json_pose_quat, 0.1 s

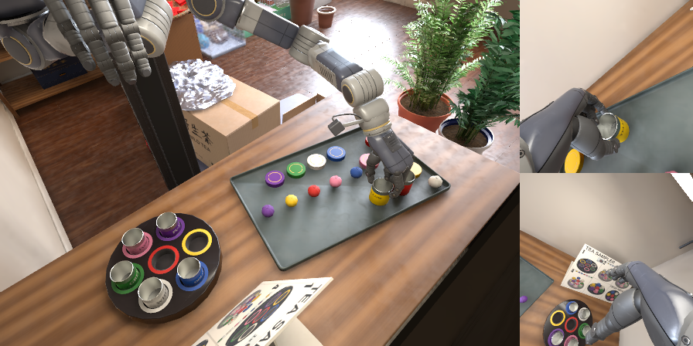R 532 -69 469, 0 0 -100, 100 0 0, 96, tips 15 -12 123, 21 106 124, 4 106 125, -13 107 122, -28 104 102. L 643 351 52, 3 0 -100, -99 -11 -3, 29, tips 15 -16 124, 15 -76 125, 6 -44 74, -10 -41 66, -21 -39 60. Base. Camera 934 -98 624, -62 29 -73, 49 87 -8
{"right": {"position": [0.532, -0.069, 0.469], "rotation": [0.000, 0.707, 0.707, -0.002], "gripper": 0.096, "thumb": [0.015, -0.012, 0.123], "index": [0.021, 0.106, 0.124], "middle": [0.004, 0.106, 0.125], "ring": [-0.013, 0.107, 0.122], "little": [-0.028, 0.104, 0.102]}, "left": {"position": [0.643, 0.351, 0.052], "rotation": [0.009, -0.744, 0.668, -0.010], "gripper": 0.029, "thumb": [0.015, -0.016, 0.124], "index": [0.015, -0.076, 0.125], "middle": [0.006, -0.044, 0.074], "ring": [-0.010, -0.041, 0.066], "little": [-0.021, -0.039, 0.060]}, "base": [0.000, 0.000, 0.000]}

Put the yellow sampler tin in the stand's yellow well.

{"right": {"rotation": [0.000, 0.707, 0.707, -0.001]}, "left": {"position": [0.643, 0.351, 0.053], "gripper": 0.028, "thumb": [0.015, -0.018, 0.124], "index": [0.015, -0.074, 0.125]}}
